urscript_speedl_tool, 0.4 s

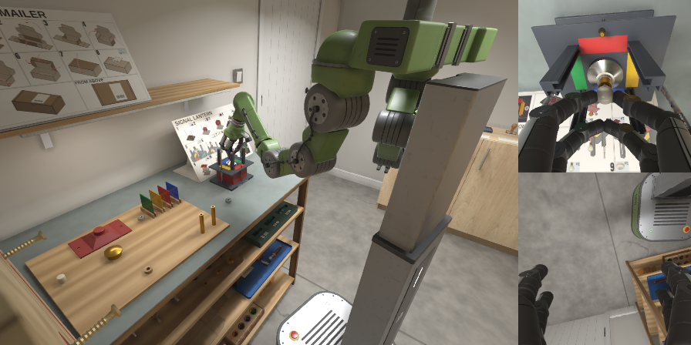R 635 546 1116, 0 100 0, -76 0 -65, 126, tips 18 -74 147, 18 74 147, -18 74 147, -18 -74 147. L -122 490 1104, -28 93 24, -65 0 -76, 15, tips 19 15 146, 18 -15 146, -18 -6 142, -18 5 142. Base. Camera 635, 1 48 88, 100 -3 0

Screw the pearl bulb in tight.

speedl(in_tool([0.000, 0.000, 0.000, 0.00, 0.00, 0.00]), a=5) # right
rq_move(0) # right
set_thumb([0.000, 0.000, 0.000]) # right
set_index([0.000, 0.000, 0.000]) # right
set_middle([0.000, 0.000, 0.000]) # right
set_ring([0.000, 0.000, 0.000]) # right
speedl(in_tool([0.005, -0.021, -0.002, 0.55, -0.02, 1.34]), a=5) # left
rq_move(255) # left
set_thumb([0.000, 0.000, 0.000]) # left
set_index([0.000, 0.000, 0.000]) # left
set_middle([0.000, 0.000, 0.000]) # left
set_ring([0.000, 0.000, 0.000]) # left
set_base([0.000, 0.000, 0.000])
